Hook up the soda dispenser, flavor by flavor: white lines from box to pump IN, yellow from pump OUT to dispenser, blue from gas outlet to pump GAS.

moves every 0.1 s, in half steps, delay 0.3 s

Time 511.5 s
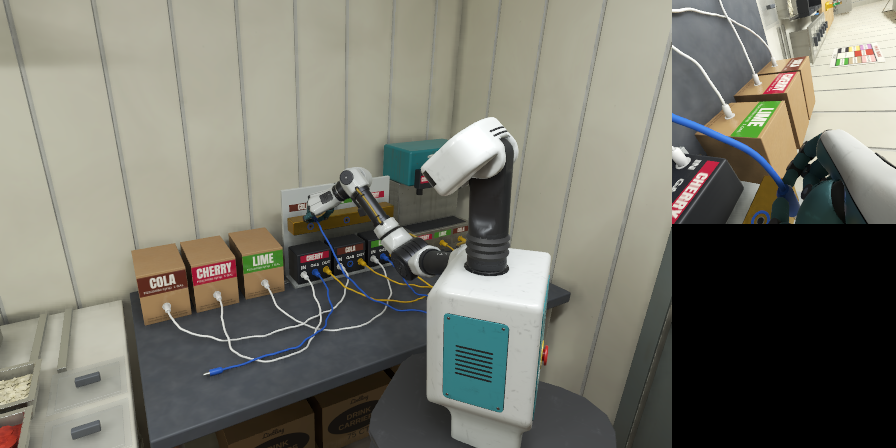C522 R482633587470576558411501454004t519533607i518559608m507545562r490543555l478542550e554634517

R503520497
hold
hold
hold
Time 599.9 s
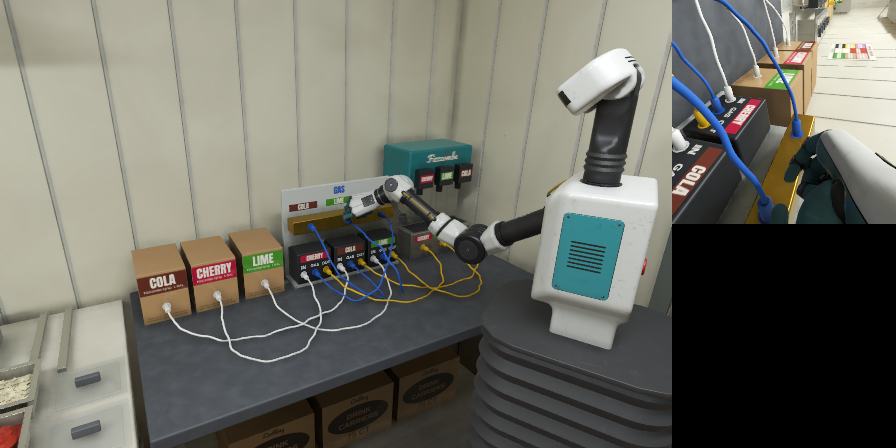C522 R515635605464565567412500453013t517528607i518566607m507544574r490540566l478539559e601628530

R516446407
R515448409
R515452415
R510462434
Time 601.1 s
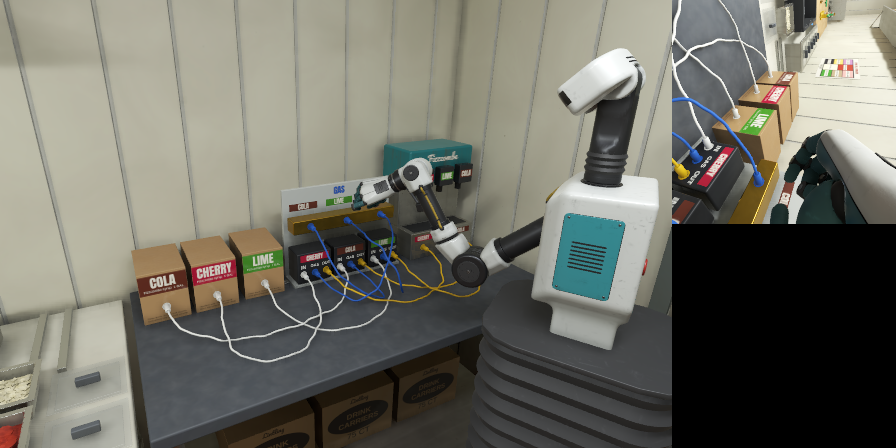C522 R522615572465565567412500453013t517528607i518566607m507544574r490540566l478539559e594636510

hold
hold
hold
hold
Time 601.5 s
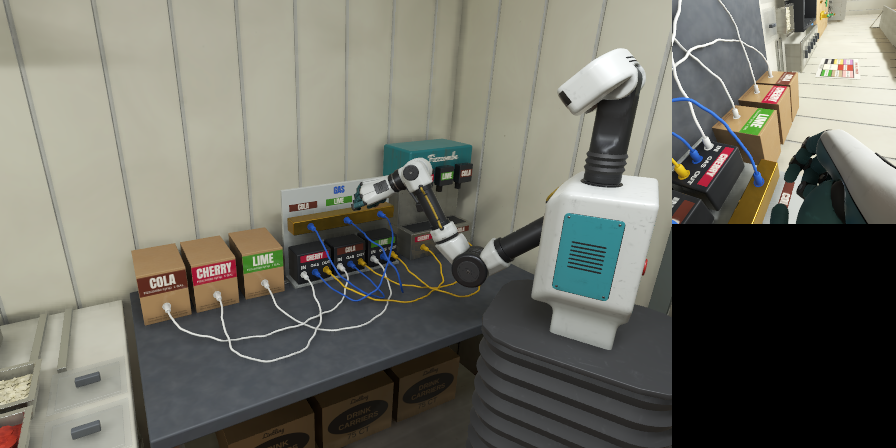C522 R522615572465565567412500453013t517528607i518566607m507544574r490540566l478539559e594636510

hold
hold
hold
hold
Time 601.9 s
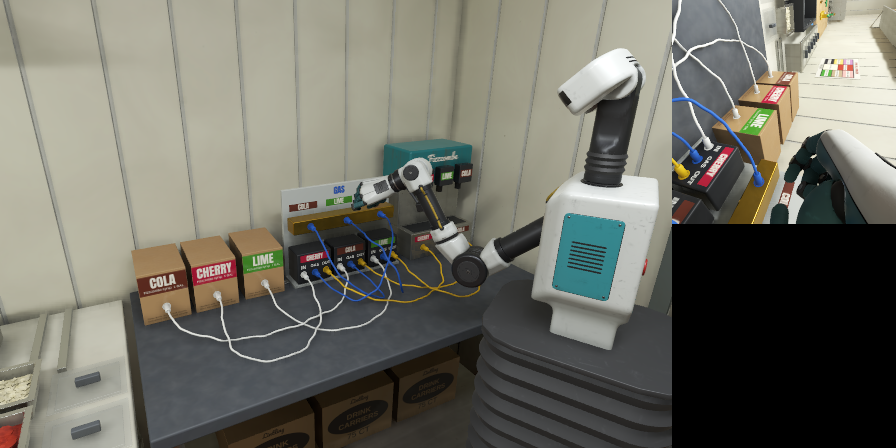C522 R522615572465565567412500453013t517528607i518566607m507544574r490540566l478539559e594636510

done
